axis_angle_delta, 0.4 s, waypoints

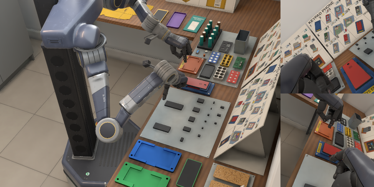R 383 -135 853, -12 8 -99, 49 87 1, 72, tips 15 -12 123, 15 106 124, 7 43 75, -10 40 66, -22 40 59. L 439 70 850, 39 -18 -90, -82 39 -43, 0, tips 21 -44 80, 18 -45 123, 6 -44 74, -10 -40 66, -22 -38 59. Base. Camera 439 -1351 1992, -11 72 -69, 99 10 -6

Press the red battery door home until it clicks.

right position: 0.0 0.0 -0.1; gripper: 7.2; thumb: 0.0 0.0 0.0; index: 0.0 -0.1 0.0; middle: 0.0 0.0 -0.2; ring: 0.0 0.0 -0.1; little: 0.0 0.0 -0.1
left position: -2.6 4.3 3.3; rotation: 0.42 0.91 -0.05 8.5; thumb: 0.0 -0.1 0.0; index: -0.1 -0.2 0.1; middle: 0.0 0.0 0.1; ring: 0.0 0.0 0.1; little: 0.0 0.0 0.0
base: 0.0 0.0 0.0
